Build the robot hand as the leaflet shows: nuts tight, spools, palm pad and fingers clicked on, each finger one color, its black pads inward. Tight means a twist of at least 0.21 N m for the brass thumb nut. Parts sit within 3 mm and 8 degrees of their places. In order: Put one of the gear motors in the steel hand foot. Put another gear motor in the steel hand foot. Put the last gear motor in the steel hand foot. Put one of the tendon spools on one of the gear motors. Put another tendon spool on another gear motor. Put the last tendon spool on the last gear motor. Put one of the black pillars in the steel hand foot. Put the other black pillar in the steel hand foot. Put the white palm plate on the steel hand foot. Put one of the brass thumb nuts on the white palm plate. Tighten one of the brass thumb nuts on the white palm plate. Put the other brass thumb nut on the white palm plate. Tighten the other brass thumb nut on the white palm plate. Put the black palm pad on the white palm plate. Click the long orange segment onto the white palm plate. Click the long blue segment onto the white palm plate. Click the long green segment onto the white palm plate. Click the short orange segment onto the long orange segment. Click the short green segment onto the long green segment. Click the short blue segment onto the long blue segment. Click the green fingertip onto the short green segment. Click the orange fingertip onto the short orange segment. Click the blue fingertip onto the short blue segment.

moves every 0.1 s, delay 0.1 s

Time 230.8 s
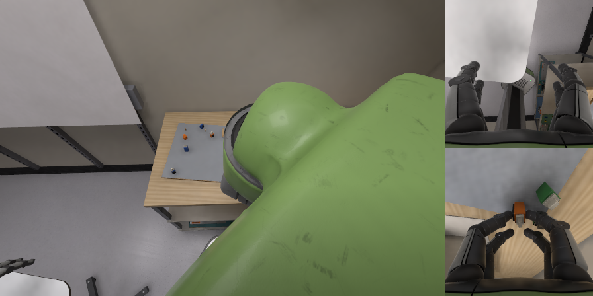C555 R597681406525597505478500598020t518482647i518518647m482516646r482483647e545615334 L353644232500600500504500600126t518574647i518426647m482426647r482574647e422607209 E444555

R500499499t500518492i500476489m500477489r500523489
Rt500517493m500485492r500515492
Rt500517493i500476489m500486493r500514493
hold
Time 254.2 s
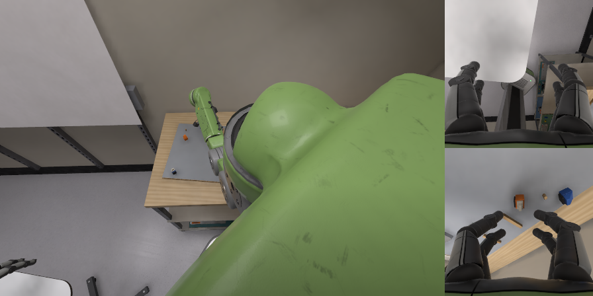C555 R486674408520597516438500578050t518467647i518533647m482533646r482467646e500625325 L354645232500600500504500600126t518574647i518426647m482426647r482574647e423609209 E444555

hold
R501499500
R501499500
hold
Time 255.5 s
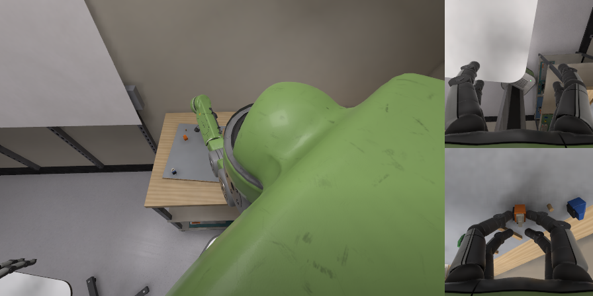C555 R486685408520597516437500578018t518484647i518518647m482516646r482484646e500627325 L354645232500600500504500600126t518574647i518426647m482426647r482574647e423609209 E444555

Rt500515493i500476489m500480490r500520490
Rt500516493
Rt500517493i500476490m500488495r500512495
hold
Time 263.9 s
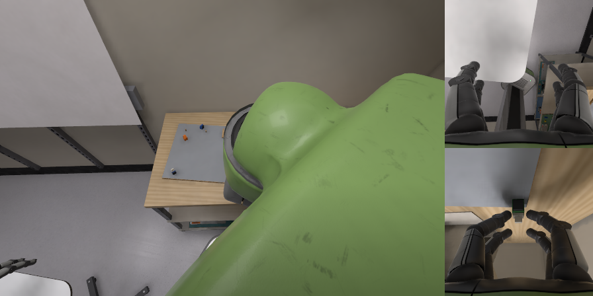C555 R599683416563578500500500600017t518484647i518517647m482518647r482482647e538605348 L353645231500600500504500600126t518574647i518426647m482426647r482574647e422609209 E444555

Rt500501499i500499499m500495500r500504500
R500500498t500507497i500489496m500493497r500507497
Rt500513494i500480491m500485493r500515492
Rt500519492i500473487m500480489r500521488
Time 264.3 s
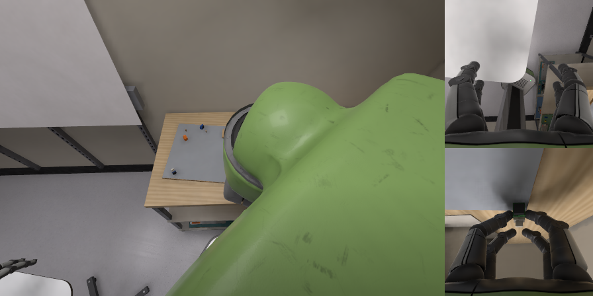C555 R599684416563578500500500600015t518485647i518517647m482510645r482491645e538604349 L353645232500600500504500600126t518574647i518426647m482426647r482574647e422609209 E444555

Rt500518492r500516492
R500490498m500486493
R500478498
R498470491500501500500e493524481
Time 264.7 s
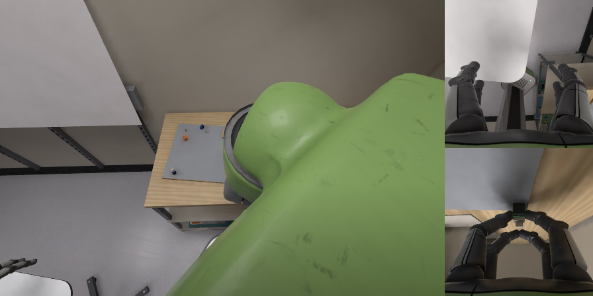C555 R599681416563578500500500600014t518486646i518516647m482506643r482495643e537608345 L353645232500600500504500600126t518574647i518426647m482426647r482574647e422609209 E444555

R495469481500504500500e491527477
R488470464500507499500
R482469448500510499500
R479470437499513500500
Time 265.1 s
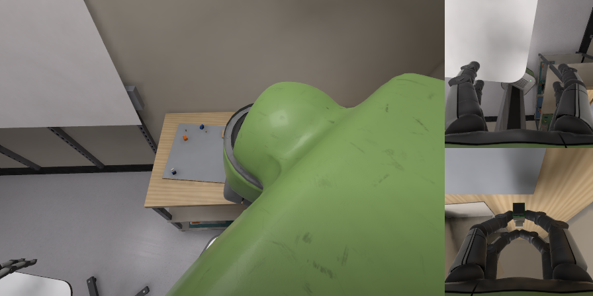C555 R595669405563578497506499600014t518486646i518516647m482506643r482495643e532622331 L353645231500600500504500600126t518574647i518426647m482426647r482574647e422609209 E444555

R478470434499514500500
R477471433499514500500
R478472433498515499500
R479472436498515500500
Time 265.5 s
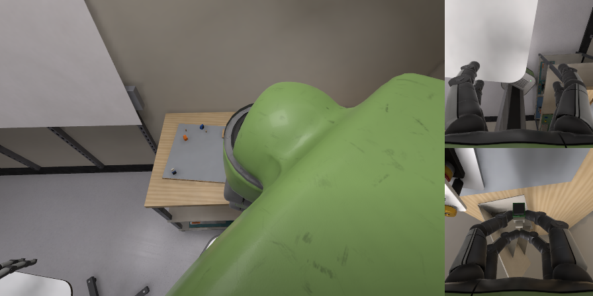C555 R587658381561578488521498598014t518486646i518516647m482506643r482495643e527628317 L353645232500600500504500600126t518574647i518426647m482426647r482574647e423609210 E444555

R479472439498514500500
R484478452498511500500
R490487468498508500500
R496495483498505500500e497488490
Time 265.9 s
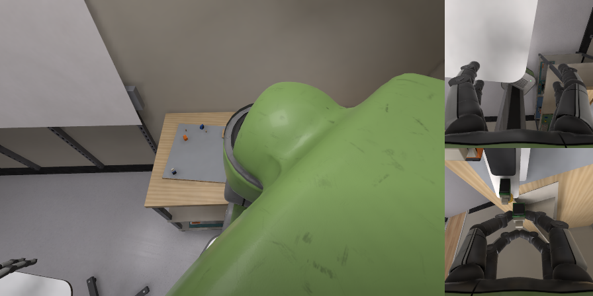C555 R578646357558578478537498593014t518486646i518516646m482506643r482495643e522627302 L353645232500600500504500600126t518574647i518426647m482426647r482574647e423609210 E444555

hold
hold
hold
R501505499501501503500
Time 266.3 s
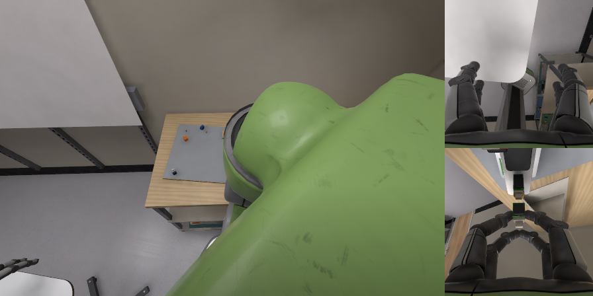C555 R577646352557578474541500591014t518486646i518516646m482506643r482495643e522626299 L353647232500600500504500600126t518574647i518426647m482426647r482574647e423610210 E444555

R500510498502501505500
R501510498502500504500
R501508499
R501507499
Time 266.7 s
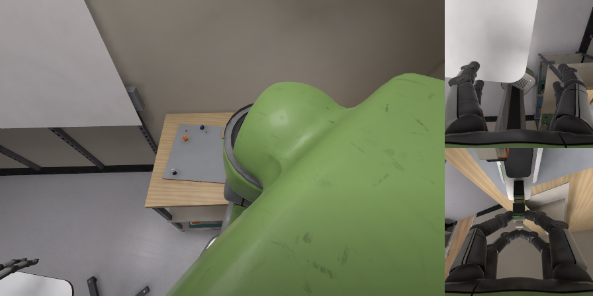C555 R577650352553581476542500591014t518486646i518516646m482506643r482495643e522627299 L353647232500600500504500600126t518574647i518426647m482426647r482574647e423610210 E444555

R500507499
R500506500
R500504499
R501504499
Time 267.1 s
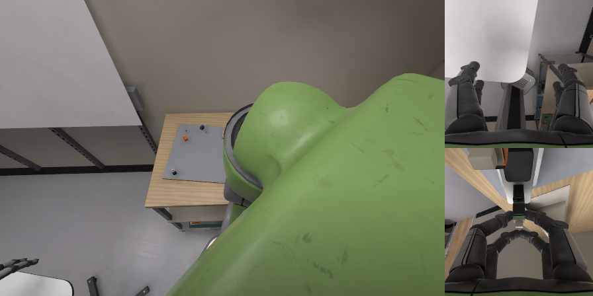C555 R577653352553581476542500591014t518486646i518516646m482506643r482495643e522629299 L353647232500600500504500600126t518574647i518426647m482426647r482574647e423610210 E444555

R501503499
R501500499
R501497499
R501496499
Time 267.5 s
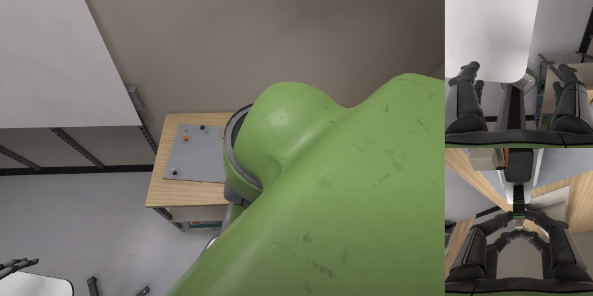C555 R577653352553581476542500591014t518486646i518516646m482506643r482495643e522628299 L353647232500600500504500600126t518574647i518426647m482426647r482574647e423610210 E444555

hold
hold
R500497499
Rt500514495i499480492m500489495r500511495
R500499499t500505499i500493498m500496499r500504499
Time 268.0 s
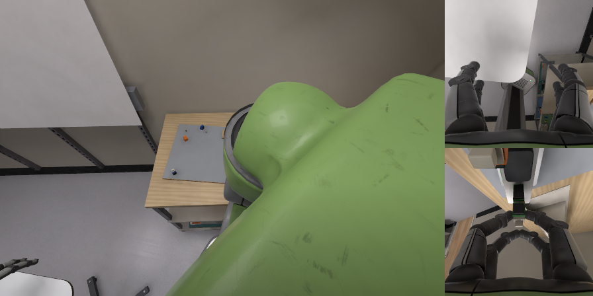C555 R577652352553581476542500591016t519485647i518516647m482507644r482495644e522628299 L353646232500600500504500600126t518574647i518426647m482426647r482574647e423610209 E444555

Rt500499500i500501500m500501500r500499500
hold
R501496499t500499499i500501499m500502499r500498499
R501484499t500498499i500502499
R499475499t500495500i500505500m500507501r500492501
R490485502499498498500t500489500i500510500m500515503r500484503
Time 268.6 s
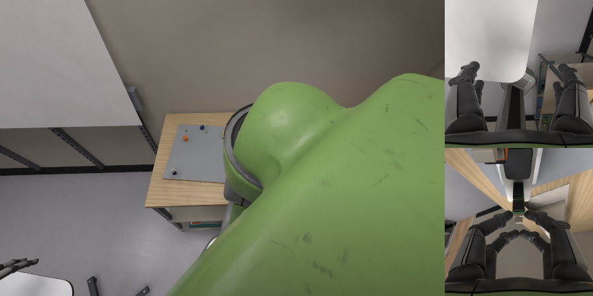C555 R577648352553581476542500591020t519482646i518519646m482509643r482492643e522625299 L353647232500600500504500600126t518574647i518426647m482426647r482574647e423610210 E444555

R477502507498495495500t500486500i500515500m500521503r500478503
R458512513497492492500t500489500i500511500m500518502r500481502
R441513517496489489500
R431514517496487489500
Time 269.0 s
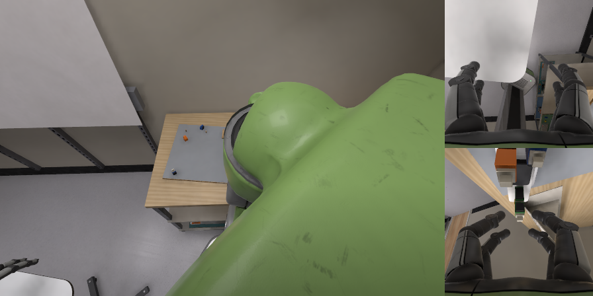C555 R563648357562575478533500594048t519468647i518532647m482530646r482470646e516626298 L353646232500600500504500600126t518574647i518426647m482426647r482574647e422610210 E444555

R429513515497485491500m500503500
R430513511498485493500
R430513508499485495500r500499500
R432513505500486498500
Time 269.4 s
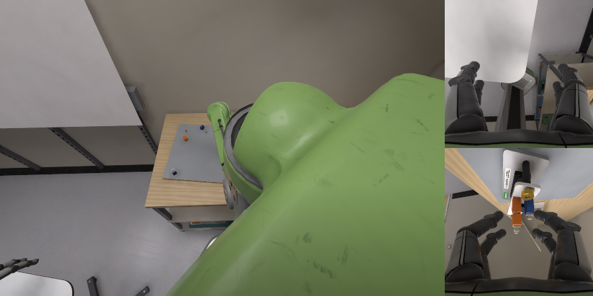C555 R537653363575565489515500599050t519467647i518533647m482533646r482467646e512623296 L354647232500600500504500600126t518574647i518426647m482426647r482574647e423610209 E444555

R432513502500486501500
R433513499500485503500
R433513497500485506500
R435514494499485509500
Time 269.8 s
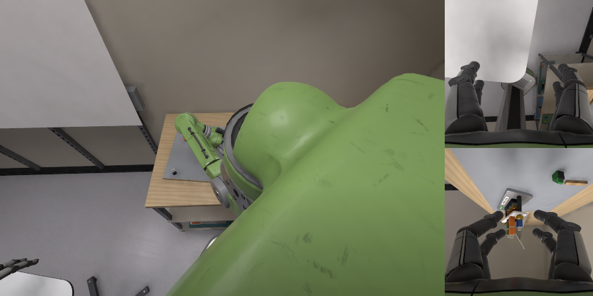C555 R504659365576565507490500600050t519467647i518533647m482534646r482467646e502620298 L354647232500600500504500600126t518574647i518426647m482426647r482574647e423610210 E444555

R436513491498486511500
R437513488497486513500
R438513485495485515500
R439513483493485517500
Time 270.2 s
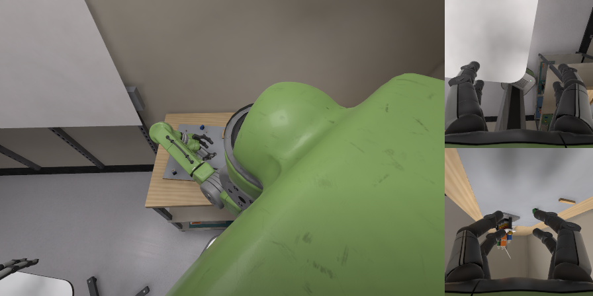C555 R476665361562576520469500595050t519467647i518533647m482534646r482467646e495623298 L354647232500600500504500600126t518574647i518426647m482426647r482574647e423610210 E444555

R439513481492485519500
R442514479490486521500
R447514479489487521500
R460513483491490517500
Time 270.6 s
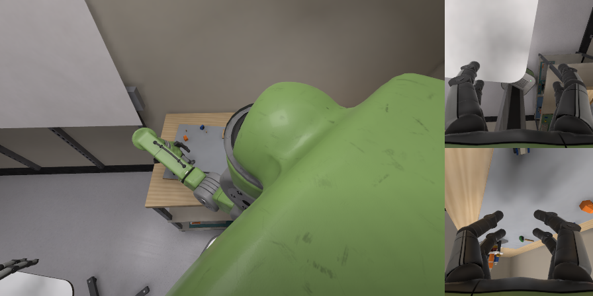C555 R450672352536591520450501587050t519467647i518533647m482534646r482467646e490629297 L354647232500600500504500600126t518574647i518426647m482426647r482574647e423610210 E444555

R474512488493493512500
R488507494
hold
hold
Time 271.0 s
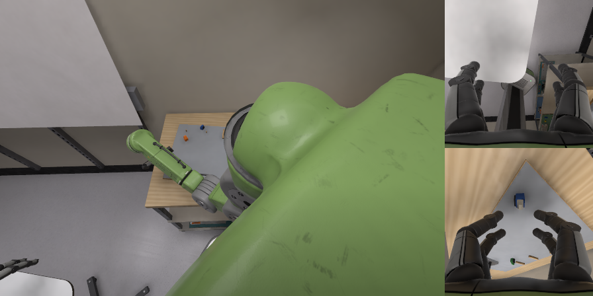C555 R440676348522596515443501582050t519467647i518533647m482534646r482467646e489632297 L354647232500600500504500600126t518574647i518426647m482426647r482574647e423610210 E444555

hold
hold
hold
hold
R501500501
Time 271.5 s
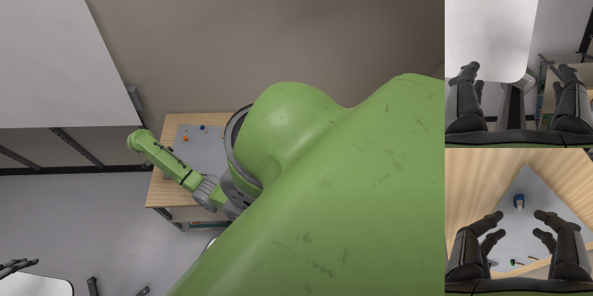C555 R440676348522596515443500582050t519467647i518533647m482534646r482467646e490632297 L354647232500600500504500600126t518574647i518426647m482426647r482574647e423610210 E444555

hold
hold
hold
R501512499t500506500i500494500m500495500r500505500
R500524499500499501500t500512500i500489500m500489500r500511500
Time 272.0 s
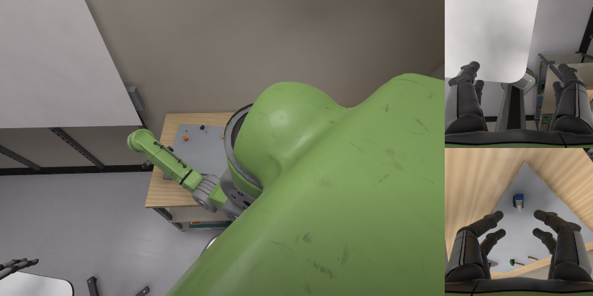C555 R440677348522597515443500582050t519467647i518533647m482533646r482467646e490633297 L354647232500600500504500600126t518574647i518426647m482426647r482574647e423610210 E444555

R500524499t500512500i500488500m500488500r500512500
R501516499t500513500i500488500m500489500r500511500
R501509499t500511500i500488500m500489500r500511500
Rt500506500i500495500m500490500r500510500
